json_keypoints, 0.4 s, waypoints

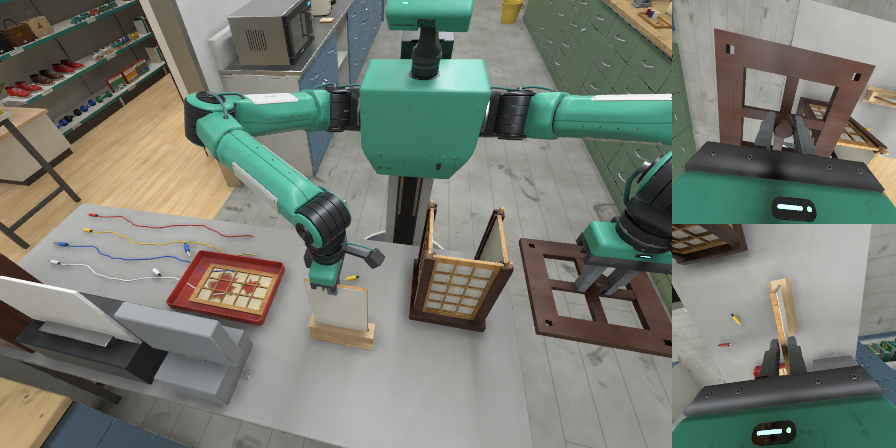R 607 -143 242, -3 0 -100, 100 -1 -3, 13. L 593 303 342, 1 0 -100, 0 -100 0, 27. Base. Camera 949 -17 819, -65 -20 -73, -21 97 -8
{"right": {"points": [610.2, -142.3, 361.6, 590.4, -142.7, 242.0, 623.6, -143.1, 241.2]}, "left": {"points": [592.4, 303.1, 462.4, 593.2, 279.3, 342.5, 593.2, 326.0, 342.3]}, "base": [0.0, 0.0, 0.000]}

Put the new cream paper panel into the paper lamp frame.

{"right": {"points": [610.3, -142.6, 373.6, 597.1, -142.9, 253.9, 617.1, -143.1, 253.4]}, "left": {"points": [592.3, 302.7, 462.8, 593.2, 292.4, 342.8, 593.2, 312.4, 342.8]}}
